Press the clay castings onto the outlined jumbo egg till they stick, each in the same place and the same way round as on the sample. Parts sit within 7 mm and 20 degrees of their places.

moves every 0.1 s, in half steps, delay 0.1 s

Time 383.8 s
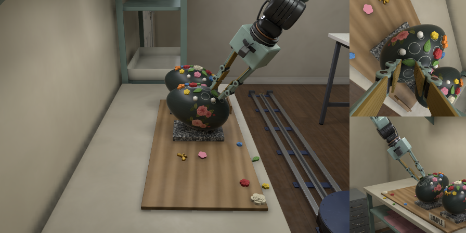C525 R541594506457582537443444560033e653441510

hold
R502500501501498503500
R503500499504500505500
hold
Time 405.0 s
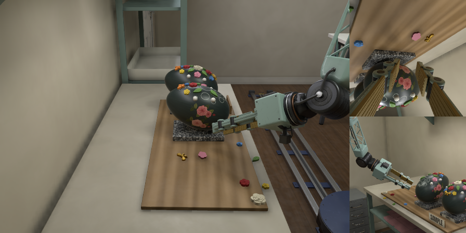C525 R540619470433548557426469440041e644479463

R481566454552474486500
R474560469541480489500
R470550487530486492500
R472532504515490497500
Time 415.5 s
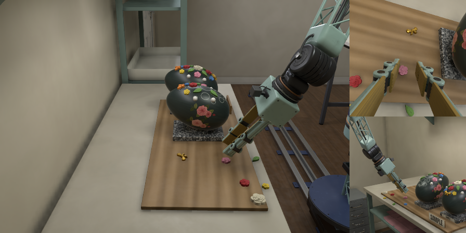C525 R545625463452585520505480598040e649472505

R493494505491486464505
R492496507491486464500
R490496506491486464500
R490498506488484461500
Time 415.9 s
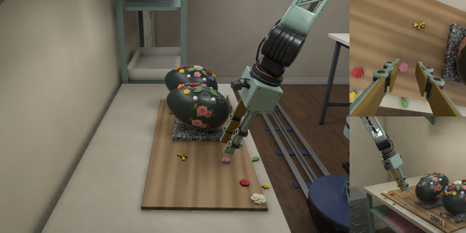C525 R544624464472595512491485598045e641473513

R489500507486480457500
R489504507484482460500
R494514503489490475500
R499518502
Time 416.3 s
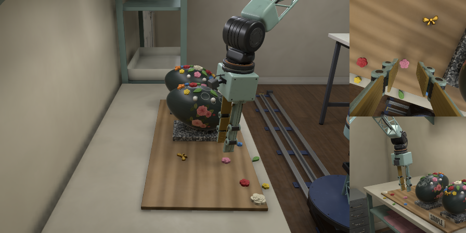C525 R541623465498600501476498597045e630482519

R502516501
hold
hold
hold
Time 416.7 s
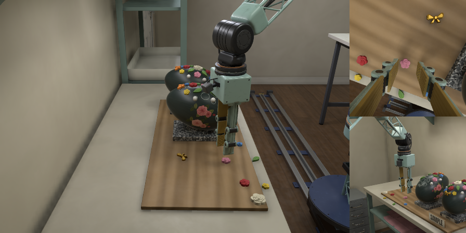C525 R541626466500600500476500597045e629484519

R503506499500486500494
R505512499500472500500
R506514497500466500500
R506514497500466500500
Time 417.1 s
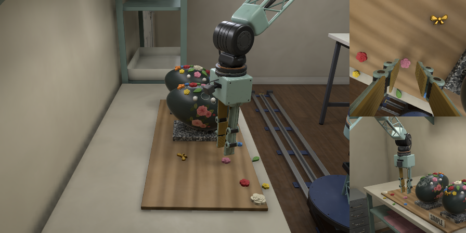C525 R542628465500600500463500593039e629484519

R508514498500468500500
R507516500498470499500
R504514500498482499500
R500516500500494500500
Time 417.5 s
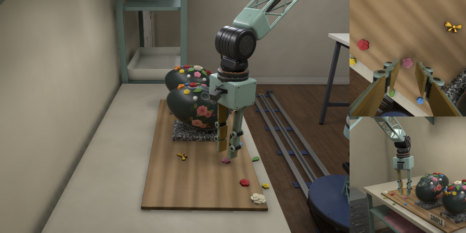C525 R544631465500600500443500582039e629485518

R500518500
R500520500
R500516500
R500510500
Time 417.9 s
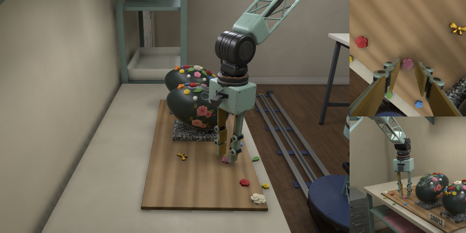C525 R544635465500600500442500581039e628487518

R500504500
R500502500500500500485
hold
hold
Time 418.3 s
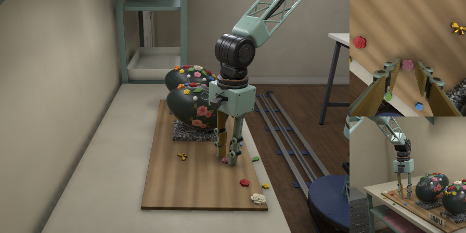C525 R544635465500600500442500581039e628487518

hold
R500498500500500500494
R500484500
R500464500
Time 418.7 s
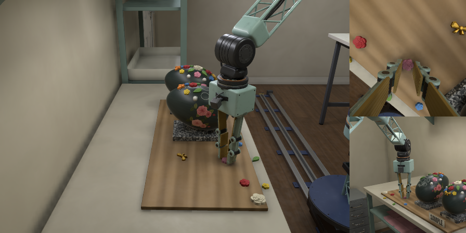C525 R544635465500600500442500581027e628486518

R499438502505506503500
R496420507514512504500
R490406517526524506500
R482404531538534510500
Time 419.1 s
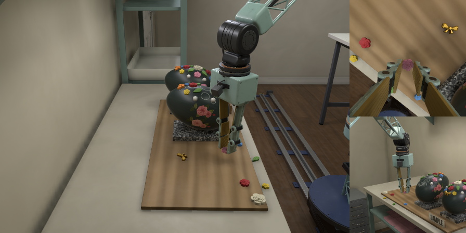C525 R543621466498600506447494585027e633480517

R478408542545540515500
R476416549549542519500
R471426555550540525500
R470432559549538526500
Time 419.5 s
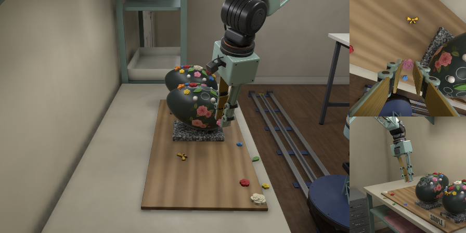C525 R538601475493594535476465591027e634485510

R469440565544534528500
R470454568538528527500
R474474564530520520500
R480494553521512515500
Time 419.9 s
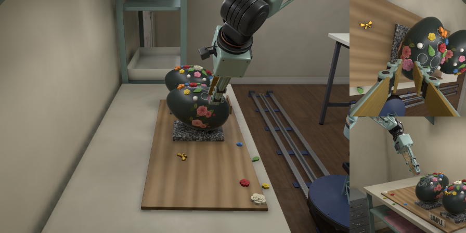C525 R532589489489579560505441580027e632492506

R487512539514506508500
R496516523
R498510511503500502500
R500502504
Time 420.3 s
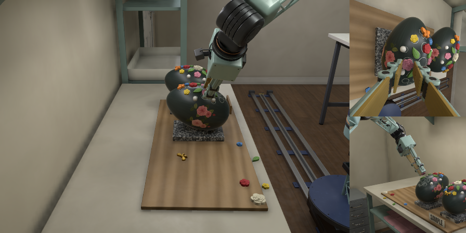C525 R530591496488574566511434575027e631494506

hold
hold
R499506506
R498512511
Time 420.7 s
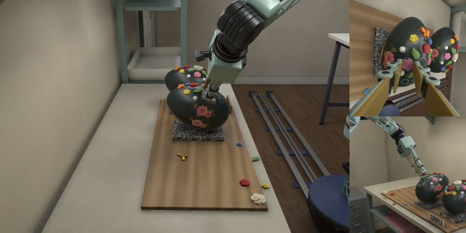C525 R530591496487574567512434575027e631493507

R497514512
R499510509
R499506506
R498502503
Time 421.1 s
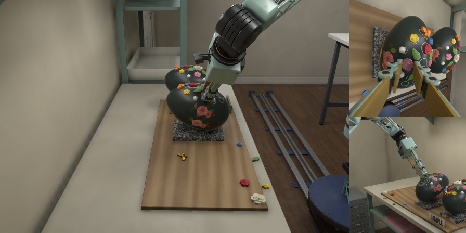C525 R530594498487573567512434574027e631493508

R498502503
hold
R501504503
hold
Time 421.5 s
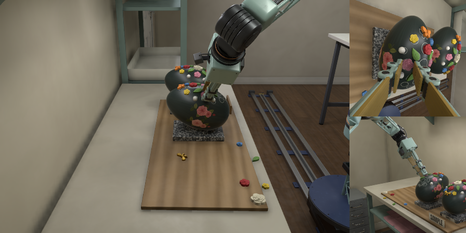C525 R530594499487574566512435575027e631493508

R499504502500502500500
hold
hold
R500502500
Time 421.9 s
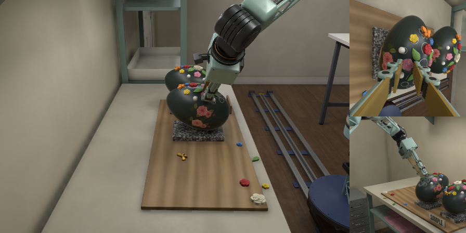C525 R529594499488574567512435575027e630493508

R500500500500500500510
R500500500500500500503
hold
hold
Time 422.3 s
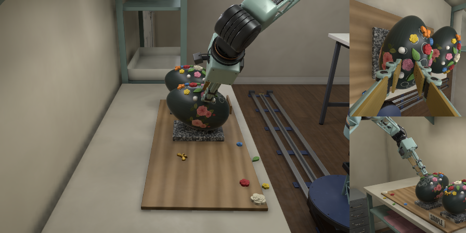C525 R529594499488574567512435575031e630493508

hold
hold
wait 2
R501500498
hold
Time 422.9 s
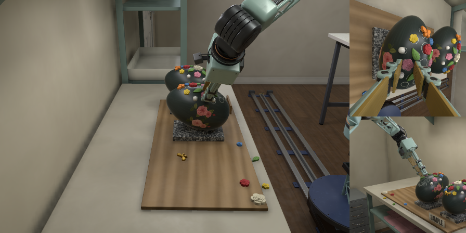C525 R530594499488574567512435575030e630493508

hold
hold
R500498500
hold
R501498498
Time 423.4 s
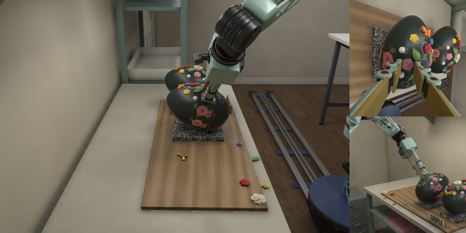C525 R530594499488574567512435575030e630493508

R501498498
hold
R500498500
hold
hold
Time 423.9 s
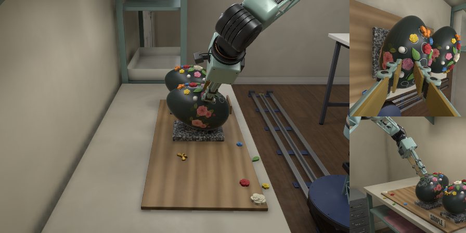C525 R530594498488574567512435575030e631493508

hold
R498500499500500500503
hold
R501502498
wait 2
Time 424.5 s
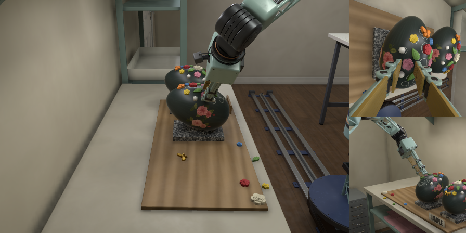C525 R530594498488574567512435575033e631493507

hold
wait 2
R501486487
R509474473498498499497
R531476455494494494500
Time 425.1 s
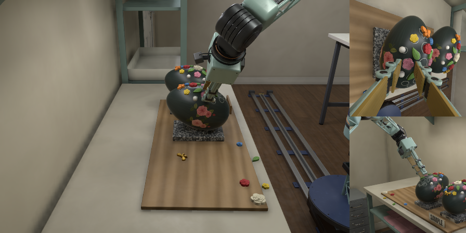C525 R530592496488574566512435575033e631493506

R552490447487488486500
R576518445478478478500
R592542449468468472500
R597556457459462467500
